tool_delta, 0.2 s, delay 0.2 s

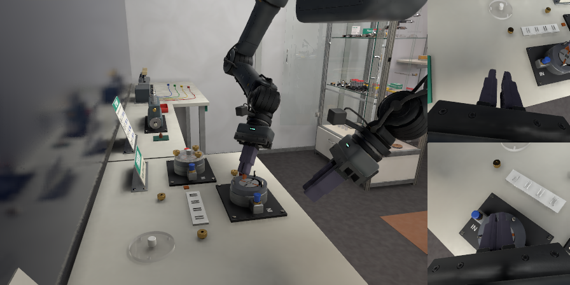R 79 346 779, -32 79 -53, -85 2 53, 4. L 191 293 554, -66 74 11, 16 0 99, 13. Base. Camera 1299, 0 33 95, 100 1 0

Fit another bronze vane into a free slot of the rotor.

R495498507496500503496 L501500501500500500500 B500500500
